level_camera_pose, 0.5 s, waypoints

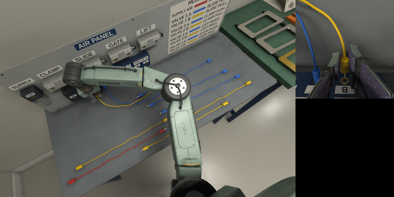R -316 654 348, -8 98 16, -88 0 -48, 13. Base. Camera 753, -7 89 44, 100 8 0
R421663337492598516412500452013 B500500500

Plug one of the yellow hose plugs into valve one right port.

R419663341492598515412500453000
